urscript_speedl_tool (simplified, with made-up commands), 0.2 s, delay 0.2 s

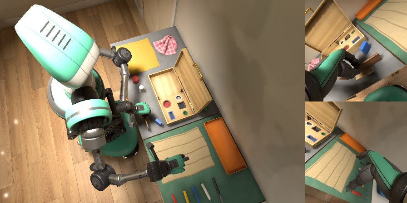R 103 985 84, 0 100 0, 94 0 34, 96, tips 15 -12 123, 23 106 124, 6 106 125, -10 40 66, -21 39 60. L -45 1174 381, 0 100 0, -96 0 -28, 4, tips 15 -37 125, 23 -56 125, 7 -55 126, -10 -40 66, -22 -40 60. Base. Camera 1230, 0 93 38, 100 0 0

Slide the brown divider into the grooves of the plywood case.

right: speedl(in_tool([0.000, 0.000, 0.000, 0.00, 0.00, 0.00]), a=5)
right: rq_move(0)
right: set_thumb([0.000, 0.000, 0.000])
right: set_index([0.000, 0.000, 0.000])
right: set_middle([0.000, 0.000, 0.000])
right: set_ring([0.000, 0.000, 0.000])
right: set_little([0.000, 0.000, 0.000])
left: speedl(in_tool([0.000, 0.000, 0.000, 0.00, 0.00, 0.00]), a=5)
left: rq_move(255)
left: set_thumb([0.005, -0.079, -0.030])
left: set_index([-0.004, 0.025, -0.014])
left: set_middle([-0.004, 0.030, -0.016])
left: set_ring([-0.001, 0.000, -0.017])
left: set_little([0.004, 0.000, -0.016])
set_base([0.000, 0.000, 0.00])
